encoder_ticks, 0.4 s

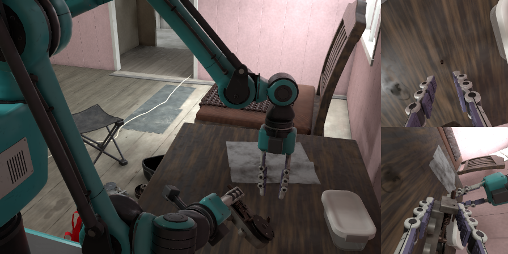R joints -6 77 164 68 76 40, 599 117 624, 13 92 -37, 60 22 77, 40. L joints 10 69 138 6 89 80, 679 262 577, 3 -10 -99, 100 -1 3, 33. Torso joints 8. Camera 724 -502 1117, -29 85 -45, 95 32 0
1975,2923,3912,2820,2917,2500,40,2157,2836,3623,2113,3061,2958,33,8

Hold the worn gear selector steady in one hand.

1980,2892,3915,2789,2896,2876,31,2133,2904,3662,2045,3051,3070,33,8
